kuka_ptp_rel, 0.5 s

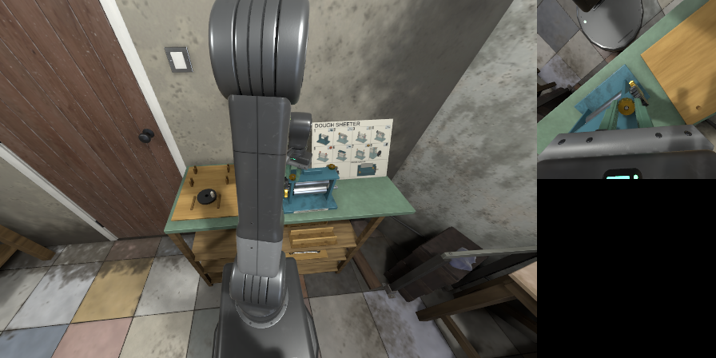R joints 13 21 100 0 59 19, 422 -153 187, 0 0 -100, 54 84 0, 28. Torso joints 459. Base. Head -5 44. Camera -88 -8 684, 71 -7 -70, -9 -100 0

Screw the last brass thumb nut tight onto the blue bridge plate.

PTP_REL {A1 0.03, A2 0.08, A3 -0.11, A4 0.10, A5 0.16, A6 27.17}
GRIP(0.0)
